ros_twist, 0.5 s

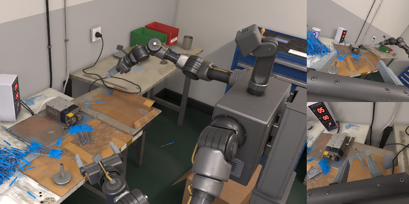R 837 -191 198, 66 34 -67, 46 -89 0, 46. L 427 414 267, 84 -54 -7, -52 -83 19, 110. Camera -142 1115 1019, 40 -76 -51, -85 -52 11

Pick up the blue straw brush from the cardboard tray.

right_twist: {linear: {x: -0.002, y: -0.001, z: -0.089}, angular: {x: 0.00, y: 0.00, z: 0.00}}
right_gripper: {position: 0.046}
left_twist: {linear: {x: -0.002, y: -0.001, z: -0.088}, angular: {x: 0.00, y: 0.00, z: 0.00}}
left_gripper: {position: 0.110}
